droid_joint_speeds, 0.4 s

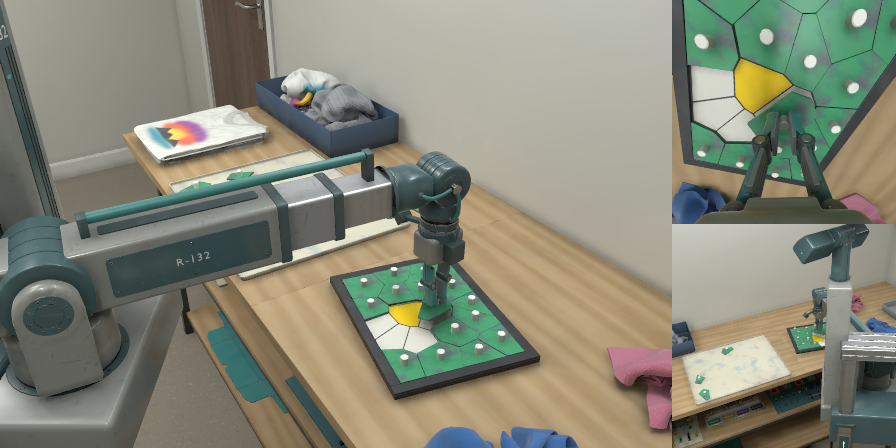R joints -25 91 66 66 0 -91 -104, 587 249 56, 0 0 -100, 78 63 0, 12. Torso joints 588. Base. Camera 452 -683 743, -3 87 -50, 100 2 -3

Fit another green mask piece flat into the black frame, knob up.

[0.00, -0.05, 0.000, 0.000, 0.00, 0.05, 0.00, 1.00, 0.000, 0.000, 0.000, 0.000]
